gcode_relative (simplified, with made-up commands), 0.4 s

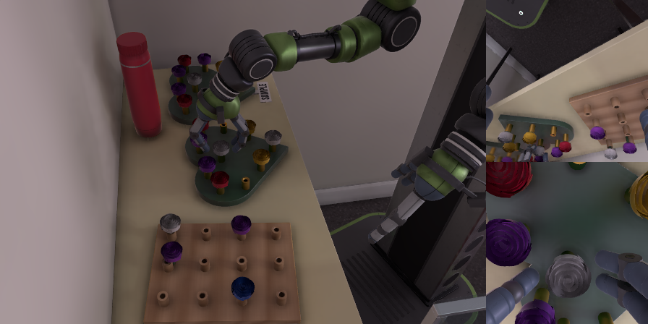R 436 -249 64, 0 0 -100, -94 34 0, 49, tips 0 -33 145, 12 33 146, -12 33 146. L 298 118 165, 21 -37 -91, 86 50 0, 126, tips 0 75 145, 12 -74 147, -12 -74 147. Base. Camera 746 409 744, -34 -61 -71, -87 49 0

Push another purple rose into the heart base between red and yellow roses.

T1 G91 G1 X29.6 Y28.7 Z40.3 A0.0 B0.0 C-2.2 S49.5
